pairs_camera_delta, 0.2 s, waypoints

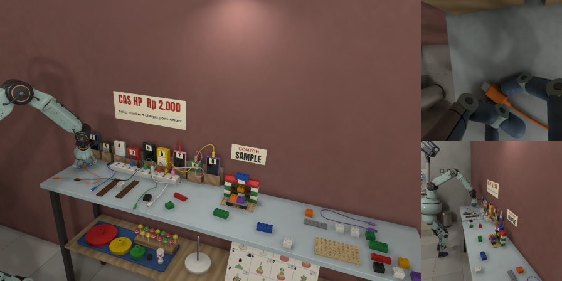R -713 137 1697, -27 70 66, 52 68 -51, 31, tips 0 28 101, 19 11 133, -19 11 133. Base. Camera 829, 4 -92 -39

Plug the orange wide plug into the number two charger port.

position x=+0 y=+0 z=+0 grip=-6 thumb thumb_x=+0 thumb_y=+0 thumb_z=+2 index index_x=-4 index_y=-2 index_z=+1 middle middle_x=+4 middle_y=-2 middle_z=+1 | base forward=+0 left=+0 turn_left=+0.0
